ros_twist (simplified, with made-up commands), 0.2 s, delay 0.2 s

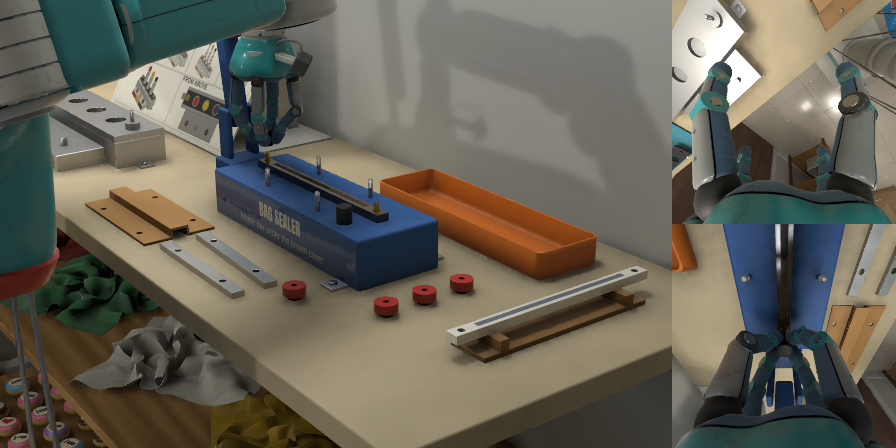R 507 25 104, -1 1 -100, -64 77 1, 10, tips 0 -11 123, 12 0 122, 0 13 123, -12 0 122. L 339 337 191, 0 0 -100, 0 -100 0, 126, tips 0 73 123, 73 0 123, 0 -73 123, -73 0 123. Camera -275 -1090 495, 58 73 -35, 78 -63 -2

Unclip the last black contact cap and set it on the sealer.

right_twist: {linear: {x: -0.001, y: 0.001, z: 0.003}, angular: {x: 0.00, y: 0.00, z: 0.00}}
right_gripper: {position: 0.000}
right_thumb: {thumb_x: 0.000, thumb_y: 0.000, thumb_z: 0.000}
right_index: {index_x: 0.000, index_y: 0.000, index_z: 0.000}
right_middle: {middle_x: 0.000, middle_y: 0.000, middle_z: 0.000}
right_ring: {ring_x: 0.000, ring_y: 0.000, ring_z: 0.000}
left_twist: {linear: {x: 0.000, y: 0.000, z: 0.000}, angular: {x: 0.00, y: 0.00, z: 0.00}}
left_gripper: {position: 0.126}
left_thumb: {thumb_x: 0.000, thumb_y: 0.000, thumb_z: 0.000}
left_index: {index_x: 0.000, index_y: 0.000, index_z: 0.000}
left_middle: {middle_x: 0.000, middle_y: 0.000, middle_z: 0.000}
left_ring: {ring_x: 0.000, ring_y: 0.000, ring_z: 0.000}
